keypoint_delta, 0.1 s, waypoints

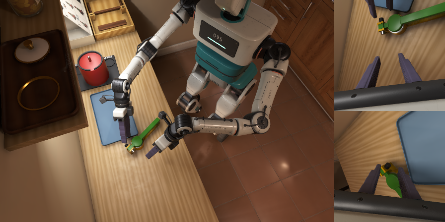R -196 1025 413, 2 80 -60, 15 59 79, 46. L -64 990 330, -47 87 -12, 58 41 70, 50. Base. Camera 1875, 0 88 48, 100 0 0

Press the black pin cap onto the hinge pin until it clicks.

R512492489507498486473522542 L524494490498500504498500503 B500500500
